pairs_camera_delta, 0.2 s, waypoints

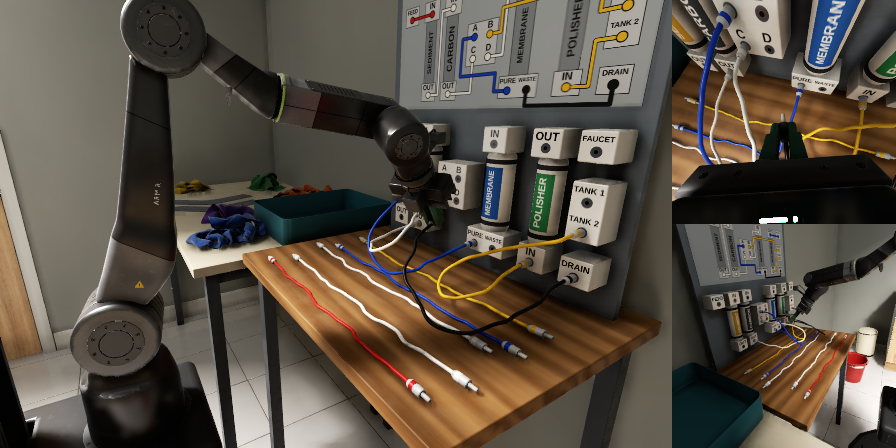R 201 -10 777, 42 60 68, 76 18 -63, 12. Base. Camera 1171, -1 -96 -29

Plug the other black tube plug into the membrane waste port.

position x=+32 y=+18 z=-5 rotation rx=+0.0 ry=+8.8 rz=+2.7 grip=-11
